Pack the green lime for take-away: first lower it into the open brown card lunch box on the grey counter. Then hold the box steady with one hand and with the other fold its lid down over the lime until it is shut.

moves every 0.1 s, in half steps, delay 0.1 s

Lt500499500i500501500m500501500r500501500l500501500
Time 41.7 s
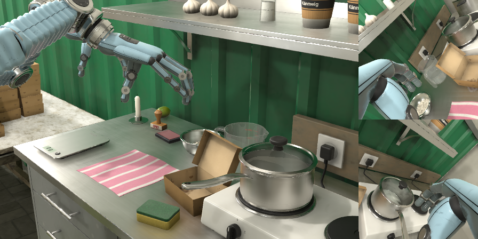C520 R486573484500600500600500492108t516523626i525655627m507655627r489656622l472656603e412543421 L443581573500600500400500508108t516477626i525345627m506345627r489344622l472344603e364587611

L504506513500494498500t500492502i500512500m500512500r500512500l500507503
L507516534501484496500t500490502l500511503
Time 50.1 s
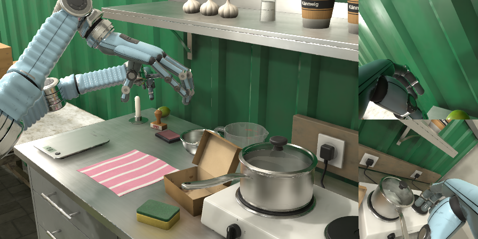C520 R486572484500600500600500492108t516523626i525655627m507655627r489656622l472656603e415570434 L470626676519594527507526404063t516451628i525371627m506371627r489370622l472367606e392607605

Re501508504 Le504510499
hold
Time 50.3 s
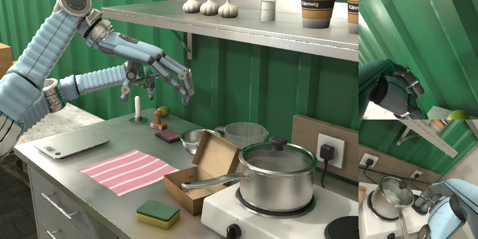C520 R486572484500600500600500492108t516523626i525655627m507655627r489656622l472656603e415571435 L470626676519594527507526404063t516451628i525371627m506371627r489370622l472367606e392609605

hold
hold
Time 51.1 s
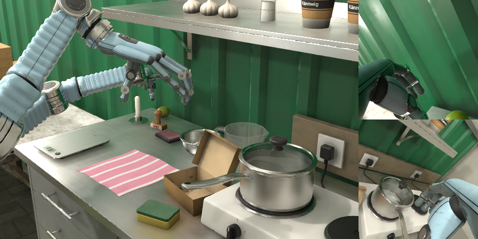C520 R485572484500600500600500492108t516523626i525655627m507655627r489656622l472656603e415572435 L472629678519595527507526404063t516451628i525371627m506371627r489370622l472367606e394610604

L540552536502502500500
L531550529504502501500
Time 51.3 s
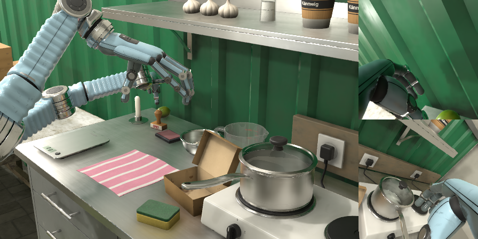C520 R486573484500600500600500492108t516523626i525655627m507655627r489656622l472656603e415572435 L478636683518595526505525403063t516451628i525371627m506371627r489370622l472367606e403615600

L519546518
L510544512
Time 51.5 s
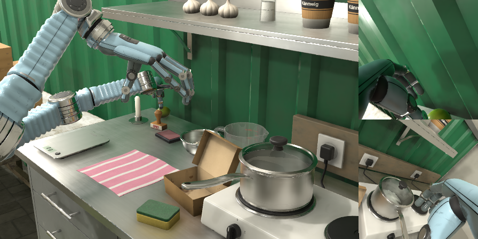C520 R486573484500600500600500492108t516523626i525655627m507655627r489656622l472656603e415572435 L480641685518595527505526404063t516451628i525371627m506371627r489370622l472367606e407618598

L508546510t500495500i500505500m500505500r500505500l500505500
L506544509
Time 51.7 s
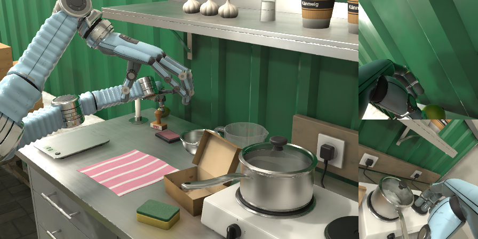C520 R486572484500600500600500492108t516523626i525655627m507655627r489656622l472656603e415572435 L481646686518595527505527404062t516450628i525372627m506372627r489371622l472368606e409620597

L505536507t500495500i500505500m500505500r500505500l500505500
L501520504t500495500i500505500m500505500r500505500l500505500
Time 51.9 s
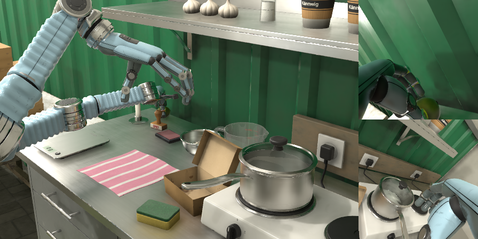C520 R486573484500600500600500492108t516523626i525655627m507655627r489656622l472656603e415572435 L481651687518595527505527404054t516446628i525376627m506375627r489375622l472372606e410623596

Lt500495500i500505500m500505500r500505500l500505500
Li500505500m500505500r500505500l500505500
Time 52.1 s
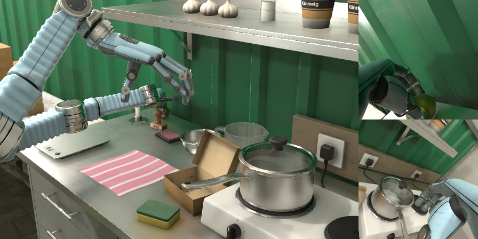C520 R486573484500600500600500492108t516523626i525655627m507655627r489656622l472656603e415572435 L481651687518594527505527404048t516444628i525379627m506379627r489378622l472376606e411623596

Lt500496499i500505500m500505500r500505500l500505500
Lt500501500i500499500m500505500r500505500l500505500
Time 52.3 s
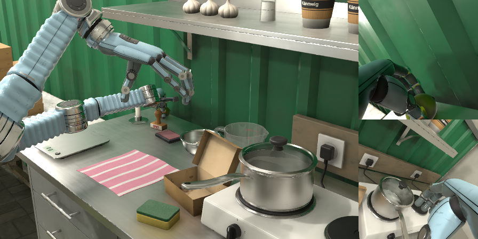C520 R486573484500600500600500492108t516523626i525655627m507655627r489656622l472656603e415572435 L481651687518594527505527404045t516442628i525381627m506381627r489381622l472379606e411623596

Li500501500m501500500r500505500l500505500
Lt500499500i500502500l500503500
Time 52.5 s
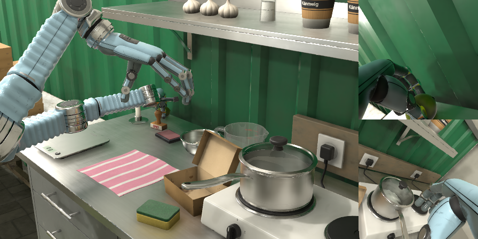C520 R486573484500600500600500492108t516523626i525655627m507655627r489656622l472656603e415572435 L481651687518594527505527404046t516444628i525380627m507382627r489384622l472382606e411623596

Lt500495500i500504500m500500499
Lt500494500m499501500
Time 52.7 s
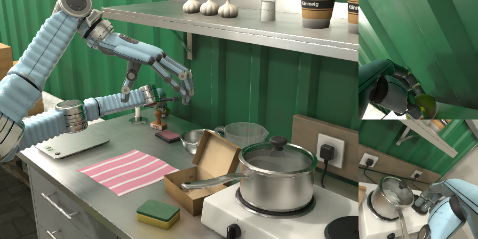C520 R486573484500600500600500492108t516523626i525655627m507655627r489656622l472656603e415572435 L481651687518594527505527404045t516443628i525381627m507381627r489385622l472383606e411623596

Lt500494500i500504500m499502500r500501500l500501500
Lm500503500
